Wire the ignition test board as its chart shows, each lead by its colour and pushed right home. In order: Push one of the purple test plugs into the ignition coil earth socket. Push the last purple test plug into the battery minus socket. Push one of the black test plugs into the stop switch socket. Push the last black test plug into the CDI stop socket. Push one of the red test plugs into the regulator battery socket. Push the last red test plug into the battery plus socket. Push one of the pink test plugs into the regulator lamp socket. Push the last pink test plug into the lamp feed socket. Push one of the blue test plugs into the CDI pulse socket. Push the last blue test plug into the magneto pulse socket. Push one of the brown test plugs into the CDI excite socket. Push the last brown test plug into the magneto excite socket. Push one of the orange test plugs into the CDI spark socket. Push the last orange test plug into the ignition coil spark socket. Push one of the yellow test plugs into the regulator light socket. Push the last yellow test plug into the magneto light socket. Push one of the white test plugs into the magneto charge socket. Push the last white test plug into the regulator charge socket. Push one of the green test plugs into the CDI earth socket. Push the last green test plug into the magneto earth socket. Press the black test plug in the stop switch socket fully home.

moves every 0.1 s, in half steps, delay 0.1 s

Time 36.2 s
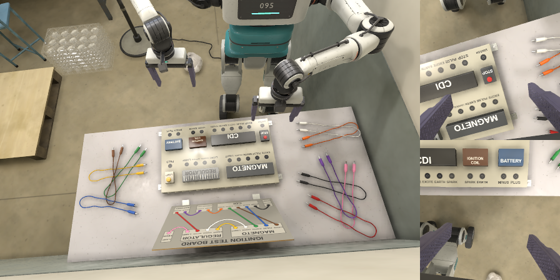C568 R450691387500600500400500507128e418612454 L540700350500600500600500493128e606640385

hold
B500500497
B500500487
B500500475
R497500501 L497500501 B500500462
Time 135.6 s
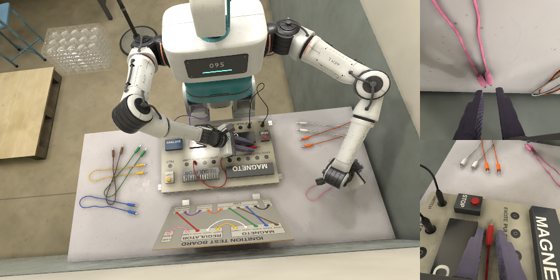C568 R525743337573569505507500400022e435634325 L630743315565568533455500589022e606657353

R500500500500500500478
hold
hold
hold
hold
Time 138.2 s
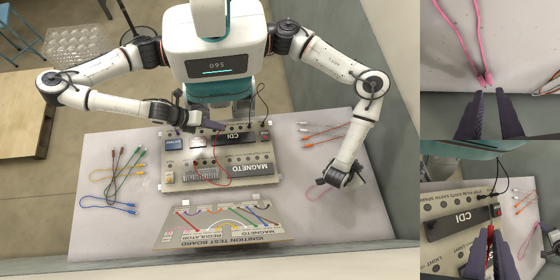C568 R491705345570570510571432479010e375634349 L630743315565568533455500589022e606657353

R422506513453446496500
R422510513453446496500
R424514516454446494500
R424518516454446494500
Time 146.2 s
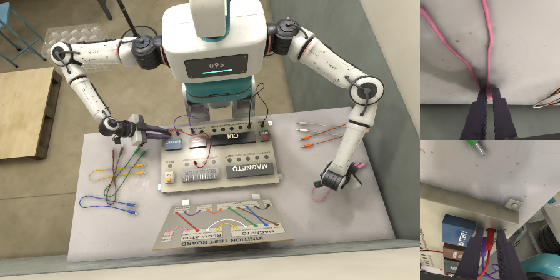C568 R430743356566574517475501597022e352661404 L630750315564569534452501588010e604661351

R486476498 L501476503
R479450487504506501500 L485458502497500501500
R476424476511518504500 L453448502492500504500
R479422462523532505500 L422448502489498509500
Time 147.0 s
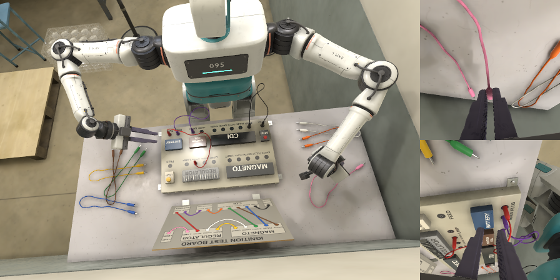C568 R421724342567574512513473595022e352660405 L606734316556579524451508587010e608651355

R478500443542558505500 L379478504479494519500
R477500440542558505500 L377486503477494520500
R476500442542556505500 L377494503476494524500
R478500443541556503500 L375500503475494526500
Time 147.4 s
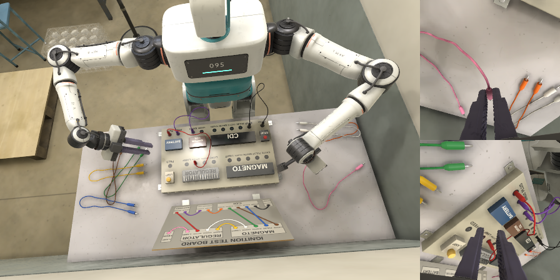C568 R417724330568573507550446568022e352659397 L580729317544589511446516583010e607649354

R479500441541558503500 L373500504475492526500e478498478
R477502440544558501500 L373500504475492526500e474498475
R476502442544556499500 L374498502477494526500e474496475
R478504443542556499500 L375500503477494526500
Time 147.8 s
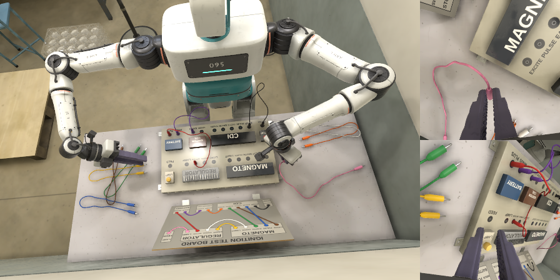C568 R412724317569572502570432521022e352659389 L552729318527596496438521576010e603648350

R478506443542556499500 L375498503476492528500
R476510442542556499500 L374496502478492529500
R477512440543556497500 L374496502478494529500
R477514440544556495500 L375496503478494529500
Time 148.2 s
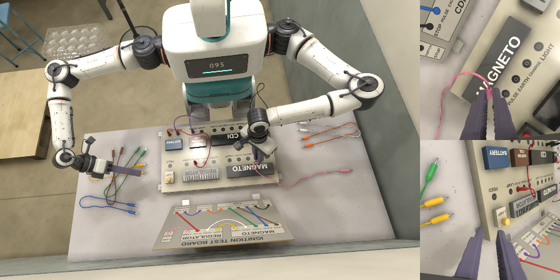C568 R407725304570571496567433468022e354659381 L525728318508598480430520569010e595649343

R478516443544556495500e515492452 L375494503480494529500e443512467
R477518440544554495500 L375492503482494530500e435512467
R475518440544554493500 L375492504482494530500e432520468
R476522442545554491500 L375494504482494532500e425528472
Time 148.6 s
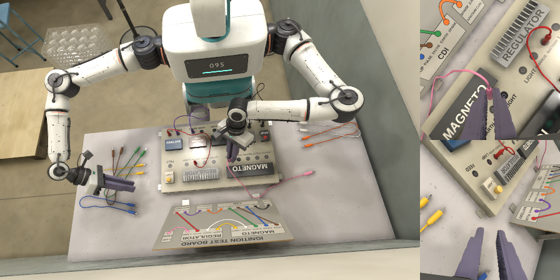C568 R402729291571570491541449425022e357658370 L498727319489593466424514563010e581652335

R478520443545554491500 L375492503482494532500e426532475
R479518441545554491500 L377492503482494532500
R477518440543554490500 L377492503483494533500
R477524447538550491500 L387494504485496529500e423538492
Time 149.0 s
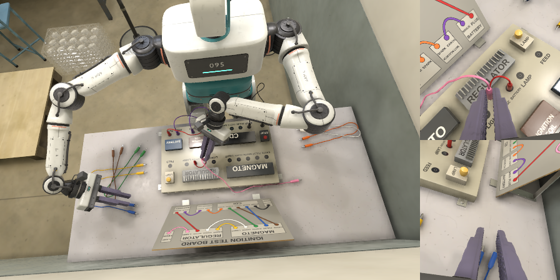C568 R397733278571569486502478403022e363660358 L470725320470583453419503558010e564659330

R481530454534542492500 L405500503488498525500e435534498
R489536469523528493500 L434514502490498518500e456530501
R496542486509512497500 L468530500495500509500
R497534497 L492530499
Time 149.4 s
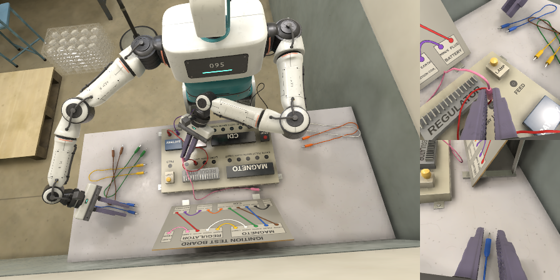C568 R393740270571568482475500403022e371667348 L452727321459573446417495556010e549666329

R498516499 L503516499
hold
hold
L500500500
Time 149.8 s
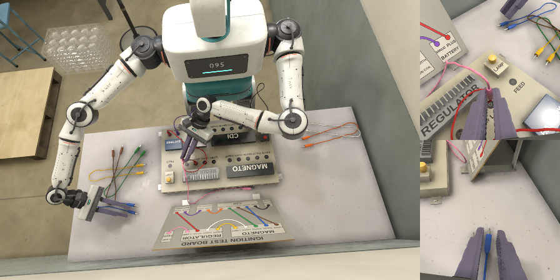C568 R393743270571568482475500403022e373670346 L452730321458573446418495556010e549669329

hold
L500502500
L503512499497504497500
L504522499495508494500
L503524499497508497500
L503522499
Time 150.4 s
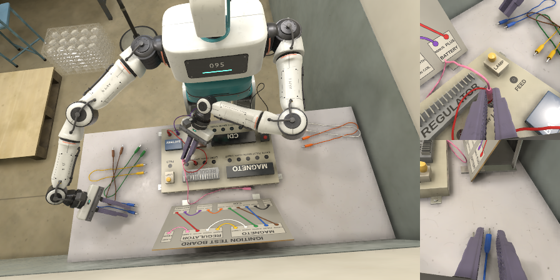C568 R393743270571568482475500403022e373670346 L453732321458573446419497559010e549670329

L502518501
L502516501
L500514500
L500514500
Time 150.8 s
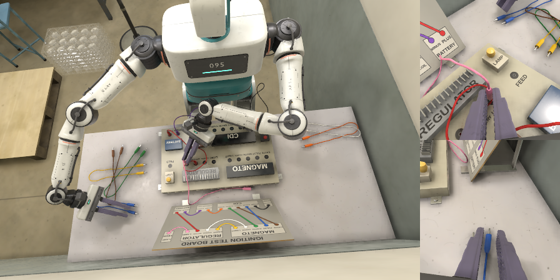C568 R393743270571568482475500403022e373670346 L453736321457573446420498560010e550672330

hold
hold
hold
hold
L502516501503500497500
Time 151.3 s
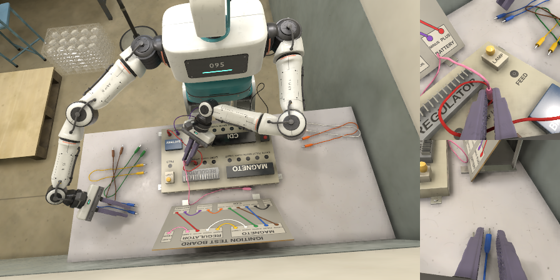C568 R393743270571568482475500403022e373670346 L453738321457572446420498560010e550673330

L504530501
L505540504506498495500e493510502
L506546506508498494500
L505544506
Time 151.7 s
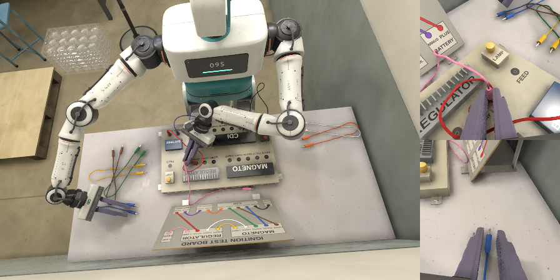C568 R393743270571568482475500403022e373670346 L453740321458572445420498560010e549674330

hold
L505542506
L503540505
L503530503508502494500
L501520503508502496500
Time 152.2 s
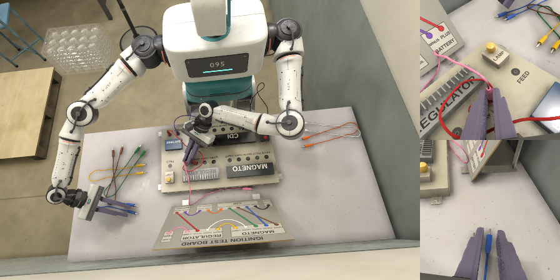C568 R393743270571568482475500403022e373670346 L453740321458571444420499560010e549675330

L501516503508500496500
hold
L499516502505500497500
hold
L499514502
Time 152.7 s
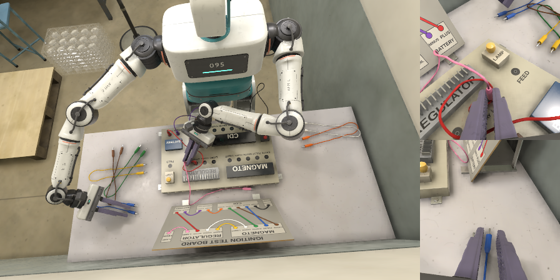C568 R393743270571568482475500403022e373670346 L453740321458572445420499560010e549674330

L500496500503500499500
L500476500499500502500
L498464499
L498458499
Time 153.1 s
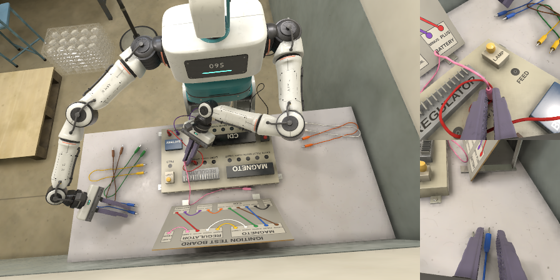C568 R393744270571568482475500403022e373670346 L453738321458572446420498560010e549674330

hold
L500496500501500498500
hold
L500500500503502499500
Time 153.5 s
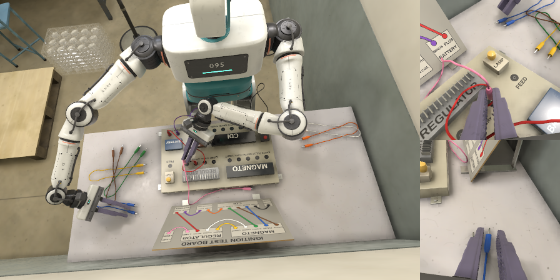C568 R393743270571568482475500403022e373670346 L453734321458572445420499560010e549671329

hold
hold
hold
hold
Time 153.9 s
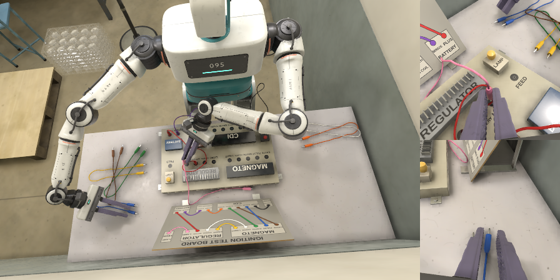C568 R393743270571568482475500403022e373670346 L453734321458573446420498560010e550671329

L499502502
hold
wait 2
L499508497496500501500
L497514495494502500500e496504501
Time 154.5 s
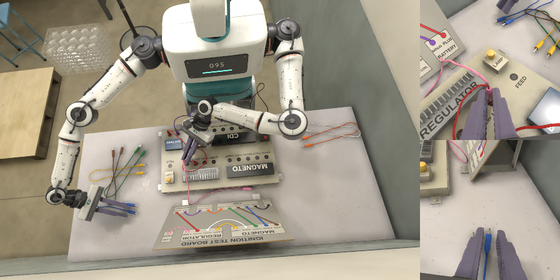C568 R393743270571568482475500403022e373670346 L453734321457572446420498560010e550671329

L497512489496502501500e503498499
L499504483
L511500491
L518500504
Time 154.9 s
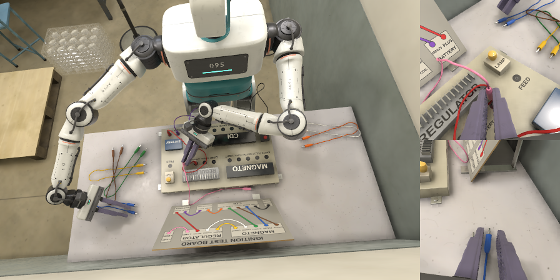C568 R393743270571568482475500403022e373670346 L452736319457571444421500561010e549671329

L517500514
L512502521
L504502522
L495502517
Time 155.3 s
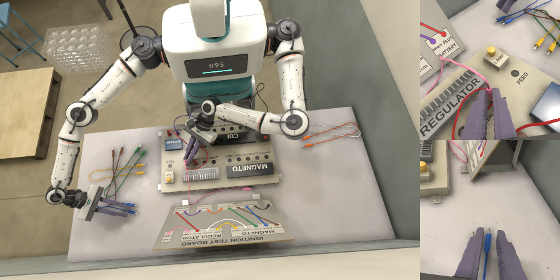C568 R393743270571568482475500403022e373670346 L455736322456571445421499562010e552672329

L482500509
L477500499
L481500488
L489500482
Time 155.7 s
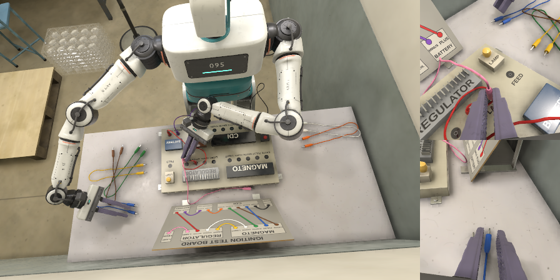C568 R393743270571568482475500403022e373670346 L451736323457571444421500561010e547673330

L501500477
L510498480
L514490490e520484496
L513480500e514480496
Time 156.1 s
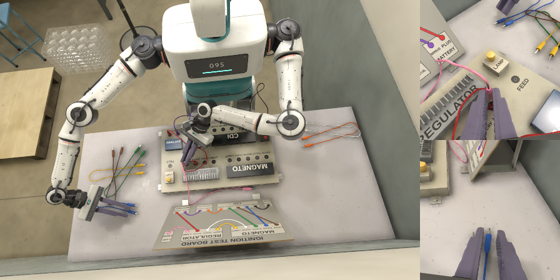C568 R393743270571568482475500403022e373670346 L452736319457571444421500561010e549672330

L505476512e499484497
L498476518
L498484514
hold
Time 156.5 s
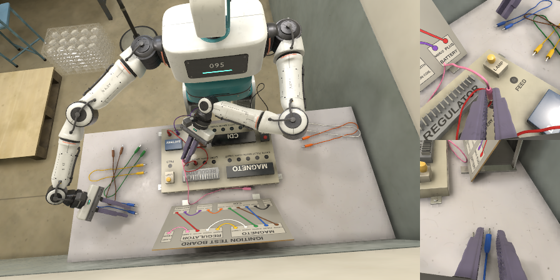C568 R393743270571568482475500403022e373670346 L452731321457571444421500561010e550669329

hold
hold
hold
L501510498
L503520499
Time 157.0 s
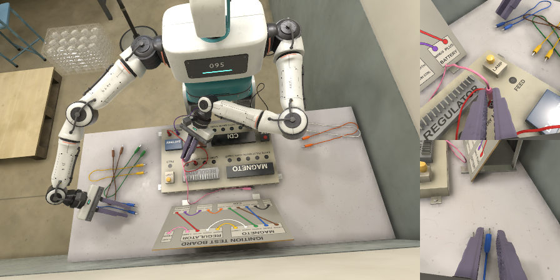C568 R393743270571568482475500403022e373670346 L452731321457571444421500561010e549669329

L503524499
L501522498
L500516500
L499512502
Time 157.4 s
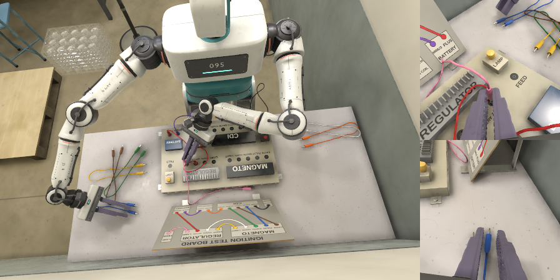C568 R393743270571568482475500403022e373670346 L453735321457571444421500561009e549672329

L500512500
L500512500
L500510500
hold
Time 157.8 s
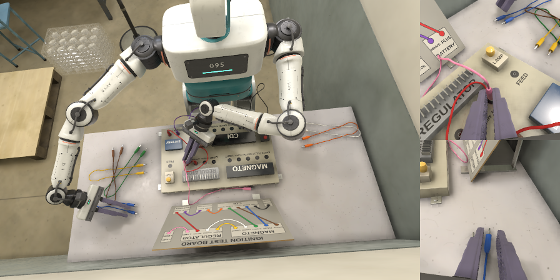C568 R393743270571568482475500403022e373670346 L453738321457571444421500561010e549673330

hold
hold
hold
hold
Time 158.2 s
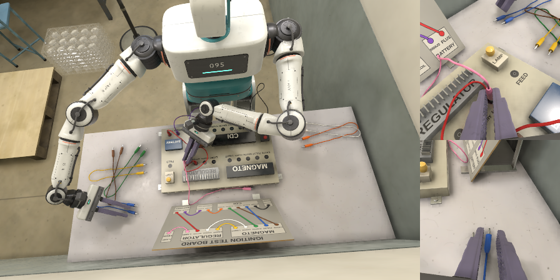C568 R393743270571568482475500403022e373670346 L453738321456570444421500561010e549674330

L499516502503500499500
L501530503505500497500
L503540505506500495500e495510503
L504546508508502494500
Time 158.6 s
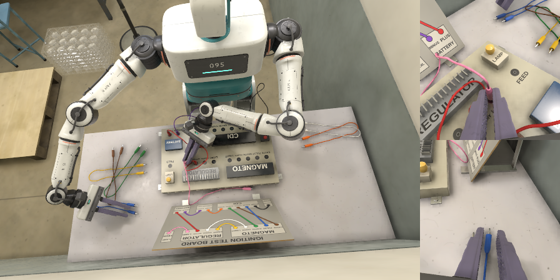C568 R393743270571568482475500403022e373670346 L453739321457571444421500561010e549675330

L504540508
hold
L503540505511500493500
L503538505
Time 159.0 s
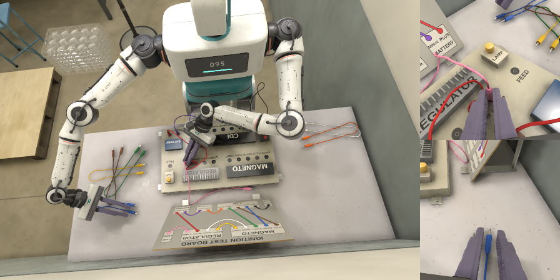C568 R393743270571568482475500403022e373670346 L453741321456569443421500561010e549675330

L501528503508500494500
L499516502508502496500
L499514502505502497500
L499514502505500497500
